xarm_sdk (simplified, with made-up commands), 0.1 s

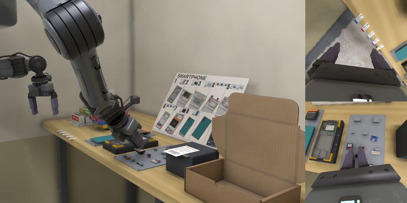R 417 -257 878, 69 17 -71, 25 -97 0, 16. L 273 242 928, 12 3 -99, 59 -81 5, 94. Base. Camera -178 -1126 1180, 60 79 -15, 80 -60 0
right.set_servo_cartesian([417.3, -257.2, 877.8, 179.9, -45.1, 14.3])
right.set_gripper_position(141)
left.set_servo_cartesian([272.6, 241.6, 927.9, 177.2, -6.7, 36.5])
left.set_gripper_position(850)
base.move(0.0, 0.0, 0.0)

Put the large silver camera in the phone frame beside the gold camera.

right.set_servo_cartesian([446.5, -221.2, 885.8, 179.9, -45.1, 10.8])
right.set_gripper_position(130)
left.set_servo_cartesian([273.0, 243.6, 928.3, 177.4, -6.8, 36.5])
base.move(0.0, 0.1, 0.0)
